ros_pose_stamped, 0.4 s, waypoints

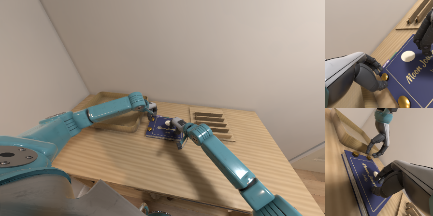R 516 160 44, 18 25 -95, 56 77 31, 18, tips 15 32 124, 21 65 126, 4 65 125. L 530 316 64, 0 0 -100, -99 -14 0, 31, tips 15 -23 125, 24 -70 125, 6 -70 125. Base. Head 28 42. Camera 145 39 559, 66 35 -67, 47 -88 0
right_pose: {position: {x: 0.5165, y: 0.1604, z: 0.0444}, orientation: {x: 0.307, y: 0.938, z: 0.151, w: 0.048}}
right_gripper: {position: 0.0182}
right_thumb: {thumb_x: 0.0153, thumb_y: 0.0316, thumb_z: 0.1235}
right_index: {index_x: 0.0209, index_y: 0.0647, index_z: 0.1257}
right_middle: {middle_x: 0.0039, middle_y: 0.0649, middle_z: 0.1251}
left_pose: {position: {x: 0.5299, y: 0.3156, z: 0.0636}, orientation: {x: 0.757, y: -0.654, z: 0.001, w: 0.002}}
left_gripper: {position: 0.0313}
left_thumb: {thumb_x: 0.0151, thumb_y: -0.0234, thumb_z: 0.1246}
left_index: {index_x: 0.0241, index_y: -0.0698, index_z: 0.1253}
left_middle: {middle_x: 0.0062, middle_y: -0.0696, middle_z: 0.1254}
base: {forward: 0.0000, left: 0.0000, turn_left: 0.000}
head: {pan: 0.487, tilt: 0.732}

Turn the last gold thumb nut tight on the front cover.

right_pose: {position: {x: 0.5149, y: 0.1547, z: 0.0256}, orientation: {x: 0.309, y: 0.939, z: 0.141, w: 0.046}}
right_gripper: {position: 0.0481}
right_thumb: {thumb_x: 0.0138, thumb_y: 0.0021, thumb_z: 0.1255}
right_middle: {middle_x: 0.0039, middle_y: 0.0651, middle_z: 0.1255}
left_pose: {position: {x: 0.5368, y: 0.3175, z: 0.0633}, orientation: {x: 0.867, y: -0.498, z: -0.001, w: 0.001}}
left_thumb: {thumb_x: 0.0148, thumb_y: -0.0236, thumb_z: 0.1247}
left_index: {index_x: 0.0239, index_y: -0.0694, index_z: 0.1255}
left_middle: {middle_x: 0.0061, middle_y: -0.0697, middle_z: 0.1253}
head: {pan: 0.485, tilt: 0.733}
